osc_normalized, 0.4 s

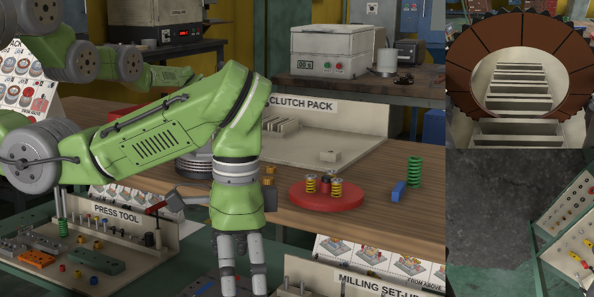R 450 -382 920, 0 0 -100, 1 100 0, 126, tips 18 -89 137, 18 89 137, -18 89 137, -18 -89 137. L 610 507 984, 75 -63 -18, -64 -76 0, 126, tips 19 80 143, 18 -81 143, -18 -80 143, -18 81 143. Base. Camera 369 -1048 1302, 9 96 -28, 99 -10 -2

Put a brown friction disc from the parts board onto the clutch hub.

[0.000, 0.000, 0.000, 0.000, 0.000, 0.000, -1.00, 0.000, 0.000, 0.000, 0.000, 0.000, 0.000, 0.000, 0.000, 0.000, 0.000, 0.000, 0.000, 0.000, -0.001, 0.047, 0.000, 0.000, 0.000, -0.95, -0.004, -0.256, 0.018, 0.000, 0.361, -0.041, 0.000, 0.372, -0.042, 0.000, -0.374, -0.045, 0.000, 0.000, 0.000]
